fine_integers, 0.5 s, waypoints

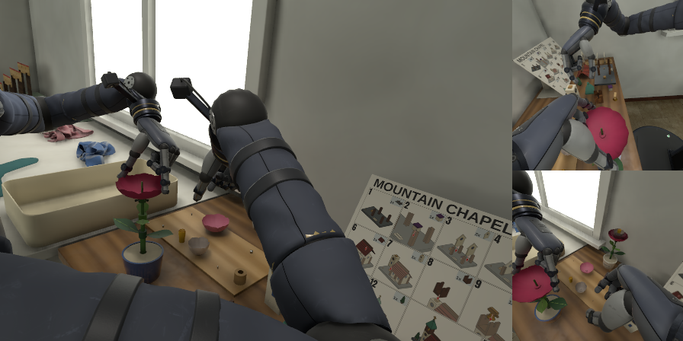R 432 40 252, -26 37 -89, 82 58 0, 18, tips 15 23 124, 15 70 126, 6 44 74, -10 40 66, -21 39 59. L 351 165 227, -39 -27 -88, -56 83 0, 70, tips 15 11 124, 15 -103 124, 6 -45 62, -10 -42 56, -22 -42 51. Camera 200 -467 503, 52 78 -35, 85 -52 11
43236,3950,25152,-12471,-24030,-2971,1849,1487,2339,12420,1547,7023,12559,615,4354,7424,-979,3996,6574,-2091,3911,5911,35096,16526,22730,7738,-25457,1971,6989,1503,1062,12352,1487,-10327,12440,641,-4526,6245,-976,-4184,5615,-2174,-4183,5065

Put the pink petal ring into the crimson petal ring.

43245,3955,25148,-12470,-24030,-2968,1867,1499,2321,12422,1536,7022,12552,624,4379,7363,-983,3994,6581,-2138,3919,5844,39237,18861,25160,8591,-25218,2193,7277,1505,1248,12271,1485,-10549,12358,642,-4331,7187,-973,-4073,6398,-2133,-3922,5653
